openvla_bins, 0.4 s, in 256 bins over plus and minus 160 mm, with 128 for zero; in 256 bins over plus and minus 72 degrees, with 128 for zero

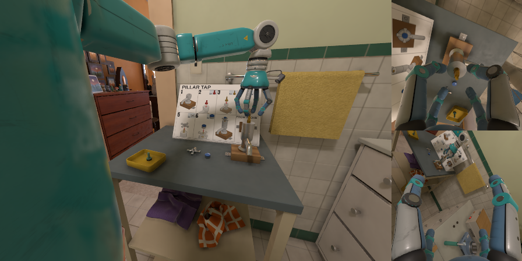R 452 -128 -258, -13 8 99, 97 -17 15, 126, tips 0 -73 123, 72 0 123, 0 72 123, -72 0 123. L 189 -67 451, 0 94 33, 78 21 -59, 49, tips 0 31 123, 32 0 123, 0 -32 123, -32 0 123. Head 55 19. Camera 267, 0 -94 -33

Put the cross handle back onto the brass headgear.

128 128 128 128 128 128 255 128 128 128 128 128 128 128 128 128 128 128 128 83 110 131 133 108 116 101 128 128 128 128 128 128 128 128 128 128 128 128 128 128
